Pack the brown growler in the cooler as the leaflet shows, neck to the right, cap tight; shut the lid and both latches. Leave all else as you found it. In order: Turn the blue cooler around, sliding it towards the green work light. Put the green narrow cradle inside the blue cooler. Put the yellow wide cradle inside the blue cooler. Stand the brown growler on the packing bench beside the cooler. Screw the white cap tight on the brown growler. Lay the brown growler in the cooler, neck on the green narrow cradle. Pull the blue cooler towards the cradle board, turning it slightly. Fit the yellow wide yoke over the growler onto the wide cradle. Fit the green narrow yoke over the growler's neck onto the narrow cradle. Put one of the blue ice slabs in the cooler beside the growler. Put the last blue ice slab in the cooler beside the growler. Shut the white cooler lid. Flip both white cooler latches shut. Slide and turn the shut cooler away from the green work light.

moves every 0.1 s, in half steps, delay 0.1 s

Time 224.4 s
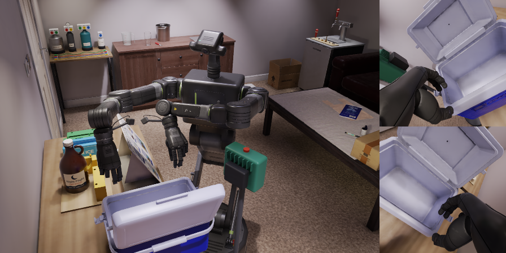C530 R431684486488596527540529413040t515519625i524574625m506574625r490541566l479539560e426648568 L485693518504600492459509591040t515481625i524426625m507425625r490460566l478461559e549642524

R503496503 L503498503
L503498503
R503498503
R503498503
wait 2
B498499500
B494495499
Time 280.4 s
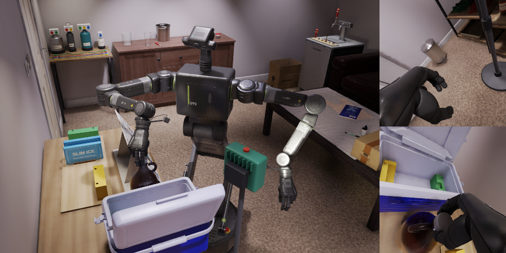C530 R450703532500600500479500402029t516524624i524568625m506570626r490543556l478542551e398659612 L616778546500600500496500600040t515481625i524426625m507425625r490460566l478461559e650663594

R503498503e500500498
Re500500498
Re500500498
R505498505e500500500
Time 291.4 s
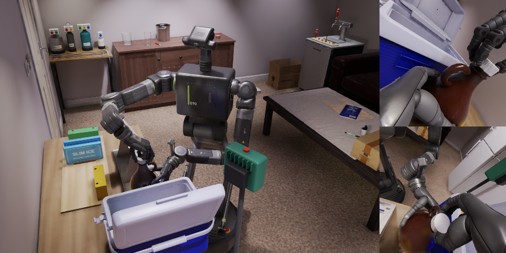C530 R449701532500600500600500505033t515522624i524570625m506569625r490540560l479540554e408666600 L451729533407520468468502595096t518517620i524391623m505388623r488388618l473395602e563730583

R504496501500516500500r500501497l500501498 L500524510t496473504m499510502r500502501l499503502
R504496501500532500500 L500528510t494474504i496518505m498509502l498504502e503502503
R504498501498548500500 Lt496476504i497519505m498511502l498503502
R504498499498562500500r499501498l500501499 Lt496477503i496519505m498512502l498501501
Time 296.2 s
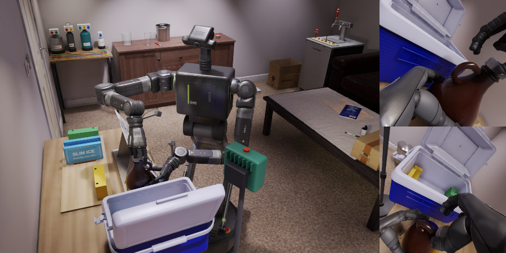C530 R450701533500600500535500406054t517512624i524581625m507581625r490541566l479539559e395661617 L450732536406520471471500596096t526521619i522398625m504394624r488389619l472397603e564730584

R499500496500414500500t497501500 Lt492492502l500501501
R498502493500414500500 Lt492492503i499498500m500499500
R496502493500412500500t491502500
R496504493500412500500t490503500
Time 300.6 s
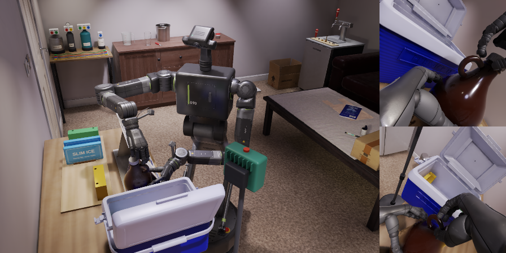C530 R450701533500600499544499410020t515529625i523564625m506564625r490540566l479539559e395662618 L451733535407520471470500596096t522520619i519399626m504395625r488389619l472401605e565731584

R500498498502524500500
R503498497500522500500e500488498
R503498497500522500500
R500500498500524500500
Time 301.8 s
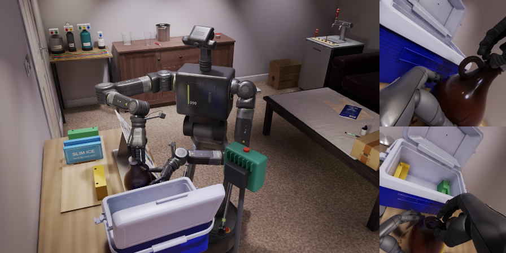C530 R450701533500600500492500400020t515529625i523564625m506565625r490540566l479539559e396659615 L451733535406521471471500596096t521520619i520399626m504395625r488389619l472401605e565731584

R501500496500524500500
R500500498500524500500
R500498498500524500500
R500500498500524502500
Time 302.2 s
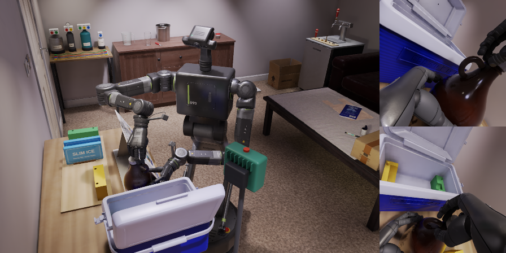C530 R450701533501600500478500402020t515529625i523564625m506565625r490540566l479539559e398659612 L451733535406521471471500596096t521520619i520400626m504395625r488389619l472401605e565731584

R500500498501524502500e510490484
R502500499502524500500m500499500
R502498499500524500500
R502500499500524500500
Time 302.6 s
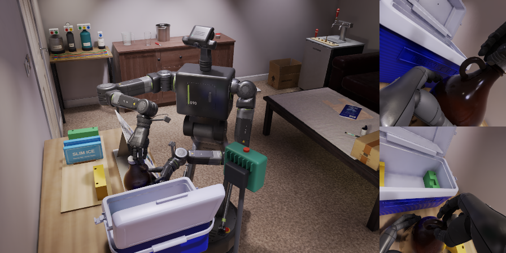C530 R450701533500600500462500408020t515529624i523564625m507565626r490540566l479539559e400658609 L451733535406521471471500596096t520520619i520400626m504395625r488389619l472401605e565731584

R500500500500524500500
R500500498500524500500 Lt500491503i499499500
R500500498502524500500
R502500499502522500500
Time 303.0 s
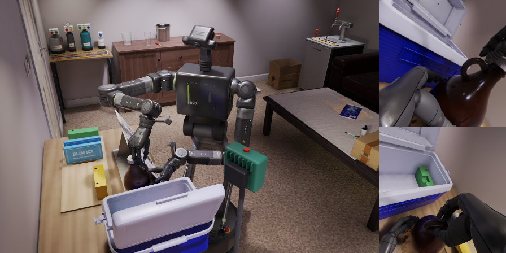C530 R449701533500600500447500415020t515529624i523564625m507565626r490540566l479539559e403658605 L451733536406521471471500596096t519520619i519400626m504395625r488389619l472401605e565731584

R502498499500514500500
R500500500500508500500m499498499 Lt496493502i502500500
hold
R500500500 Lt498493502
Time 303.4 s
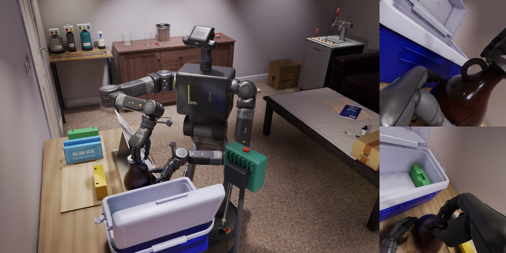C530 R450701533500600500441500420019t515529624i523564625m506563625r490540566l479539559e404658604 L451734535406521471471500596096t514519619i520401626m504395625r488389619l472401605e565731584

Lt503493502
Lt504493502
L500498500500500500500i500499500
Rm500501500 Lt505493502i499499500
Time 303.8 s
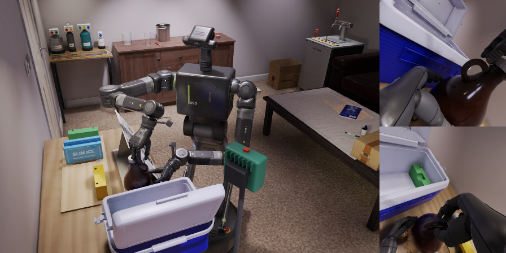C530 R450701533500600500441500420019t515529624i523564625m506563625r490540566l479539559e404658604 L451734535406521472471500596096t515518620i520400626m504395625r488389619l472401605e565731584

Lt505495502i499501500
Lt505496501
Rm500502501 Li499503501
Rm500503501 L500498500500500500500
L500498502i499501500
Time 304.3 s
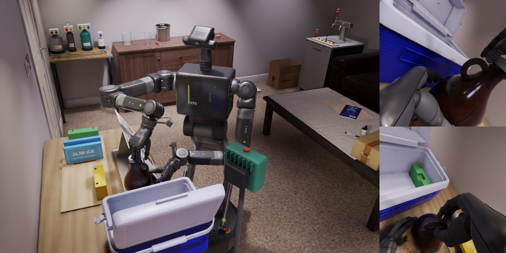C530 R450701533500600500441500420019t515529624i523564625m506563625r490540566l479539559e404658604 L452734536406521473472501596096t516517620i520399626m504395625r488389619l472401605e566731584

Rm500503501
hold
Rm499503501
R498496500t500497500i500504500m499505501 Lt503497501
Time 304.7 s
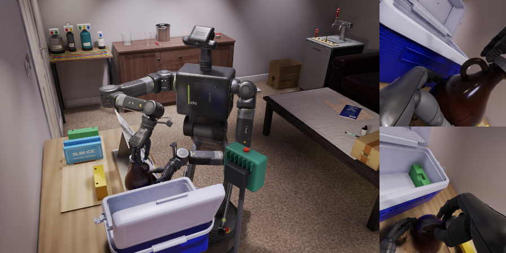C530 R450701533500600500441500420020t515529624i523564625m506565625r490540566l479539559e404658604 L452734536406521473472501596096t515518620i519399626m504395625r488389619l472401605e566731584

R500488502t500491500i500509500m499512501 Lt501499500i500500501
R500478502t500486500i500514500m500519500 Lt500501500i500499500m500499500r500499500
R501468502t500485500i500514500m500521499 Lt501501499i500498499m500498500r500498499l500499499
R500464502m500511499 L499494496t502500500i500499500m500497500r500497498l500498499
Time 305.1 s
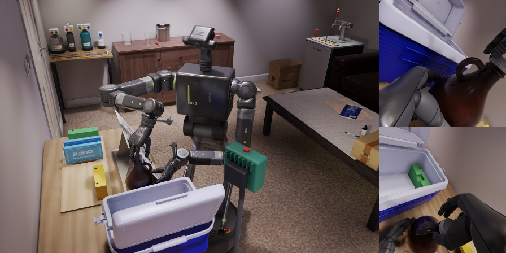C530 R449697533500600500440500420049t515517625i523577625m506583626r490540566l479539559e404657604 L452734536406521473472500596096t513521618i519397625m504395625r488388619l472401605e566731584

R493466502m500500499 L508494494500494500500t502500500i500498500m500497499r500497498l500497498
R485470502 L518490494500492502500t506504498i501491496m500492495r500494496l499492495
R476476504m501496500 L529490499t504506495i501488493m500490493r500494496l500489493
R472480505 L540490506t503506494i501488493m500491494r500497498l499485490
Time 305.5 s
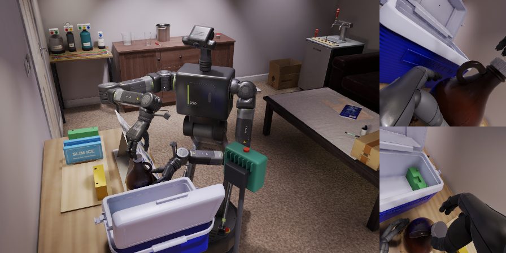C530 R446692533500600500441500420056t515511625i523582625m506584625r490540566l479539559e403654606 L454733535407521470469501595096t517526616i520390622m504387621r488382615l473397603e568731585

R474484506 L551486517t499503496i501490494
R480486505 L562476524t499502499i501497497e559502502
R491490504 L567464527500500502500t500499501l500497498e564498501
L564454526499500504500t500496503i500501500e559496502
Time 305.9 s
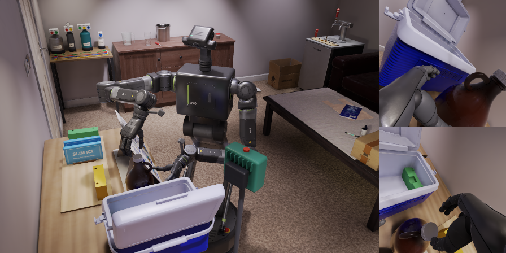C530 R442689534501600500441500420056t515511625i523582625m507583625r490540566l479539559e400654609 L466729539407520469469500595096t515527614i521383617m504382618r488381614l472385595e579732586

L556442522498500508500e549496504
L543436517495500511500e537496501
L532438512495500513500e525496500
L522450510497500512500e516496500
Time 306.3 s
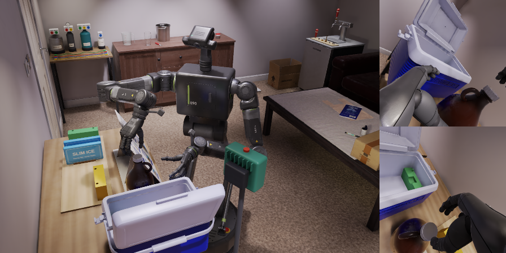C530 R442689534500600500441500420056t515511625i523582625m507583625r490540566l479539559e400654609 L475717543406514469469500595096t515524616i521382617m504382618r488381614l472386595e587731586

L513470505498500508500
hold
L500498500
hold
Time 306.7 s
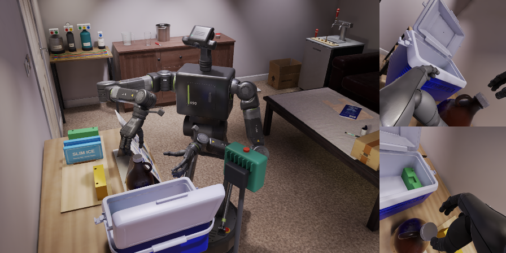C530 R442689534500600500441500420056t515511625i523582625m507583625r490540566l479539559e400654609 L476713544406511469469500595096t515524616i521382617m504382618r488381614l472386595e588731586

hold
hold
R507506504t500499500i500502500m500501500
R511516507
R514526510
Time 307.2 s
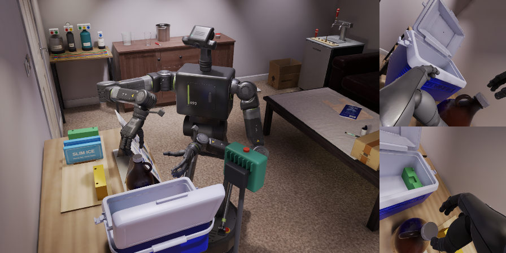C530 R443692535500600500441500420058t515511625i523583625m507584625r490540566l479539559e400654609 L476713544406510469469500595096t515524616i521382617m504382618r488381614l472386595e588731586

R514530510
R511534507e500510500
R505532503
R502532500
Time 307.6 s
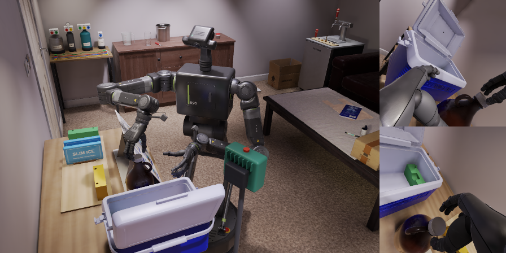C530 R444699536500600500441500420058t515510624i523583625m507584625r490540566l479539559e400657609 L476713544406510469469500595096t515524616i521382617m504382618r488381614l472386595e588730586

R502532500
R502526500
R501520502
R501510502
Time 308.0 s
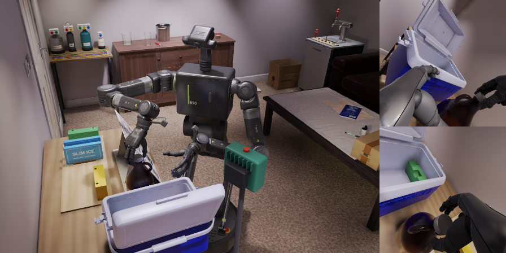C530 R444704536500600500441500420058t515510624i523583625m507584625r490540566l479539559e400660609 L476713544406511469469500595096t515524616i521382617m504382618r488381614l472386595e588731586

hold
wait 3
Rt500506500i500494500m500495500
Rt500511500i500489500m500489500
Rt500512500i500488500m500488500
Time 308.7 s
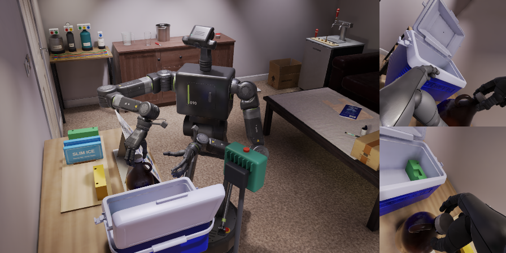C530 R444704536500600500441500420052t515513625i523580625m507581625r490540566l479539559e400660609 L476713544406510469469500595096t515524616i521382617m504382618r488381614l472386595e588731586

Rt500511500i500488500m500488500
Rt500510500i500488500m500488500
Rt500499500i500501500m500499500
Rt501511497i499498499m499496498r500500498l500500499
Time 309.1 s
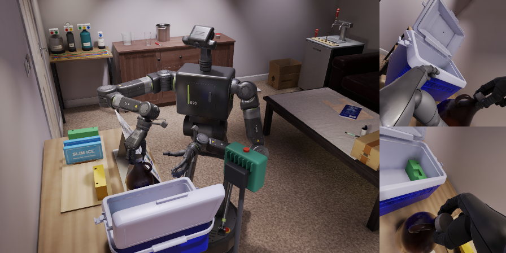C530 R444704535500600500441500420031t515522625i524567626m507570626r490540566l479539559e400660609 L476713544406510469469500595096t515524616i521382617m504382618r488381614l472386595e588731586

Rt502524492i499492497m499491495r500500497l501500497
Rt503532489i498486496m499486494
Rt503529490r500500497l501501497
R500496500t502530489i498484495m500483494r500500497l501500498
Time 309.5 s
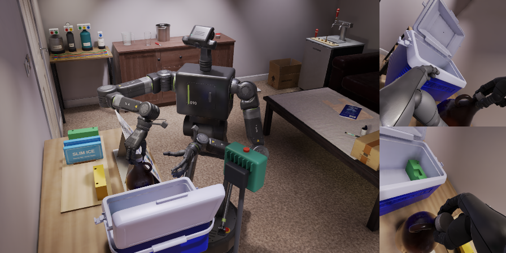C530 R445704536500600500441500420028t516525624i523567625m506570625r490540563l479539557e400660609 L476713544406510469469500595096t515524616i521382617m504382618r488381614l472386595e588731586

Rl500500498
Rr500500497l500500498
Rt501523493i499489497m499487496l500500498
Ri499490497r500501497l500501498
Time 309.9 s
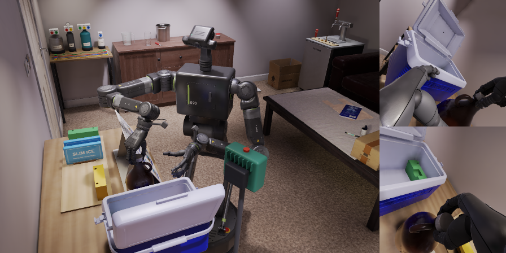C530 R444704536500600500441500420028t516525624i524567625m507569625r490540559l479540554e400660609 L476713544406510469469500595096t515524616i521382617m504382618r488381614l472386595e588731586

Rt500521494m499488497r500501497l500501498
R500494500t500523493m500487496
R500490500t501526492i498489497m500486495r500501498l500501499
R500484502t501530490i498487497m500484494l500501499
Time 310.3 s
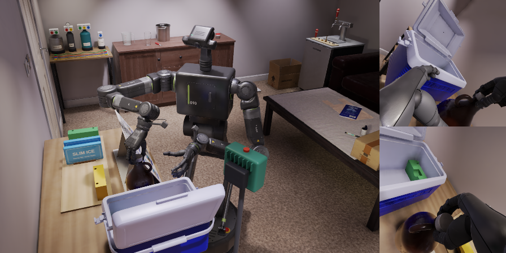C530 R444704535500600500441500420028t516525624i524566625m506569625r490541557l478541552e400660609 L476713543406510469469500595096t515524616i521382617m504382618r488381614l472386595e588731586

R501476502t501531489i498487496r499501499
R501470502r499502499
R502466500m499483493
R502466500t502531488i497486495m499483493r500501500
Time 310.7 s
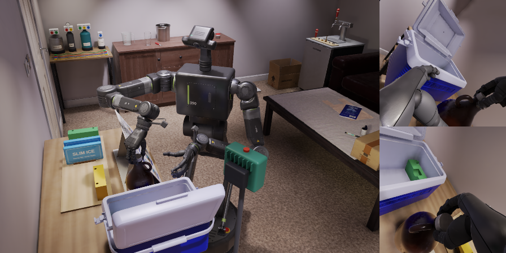C530 R444703536500600501441501420027t516525624i525566625m507570626r490543556l478542551e400660609 L476713543406511469469500595096t515524616i521382617m504382618r488381614l472386595e588731586

hold
hold
hold
hold
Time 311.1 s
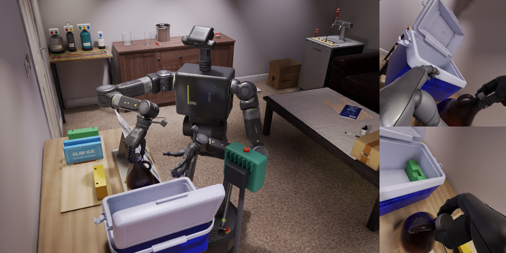C530 R444702536500600501441501420027t516525624i524566625m507570626r490543556l478542551e400659609 L476713543406511469469500595096t515524616i521382617m504382618r488381614l472386595e588731587

R504478499498496500500t503530489i498487496m499483493
R506478500498490500500
R511478499500482502500
R516476496500474502500
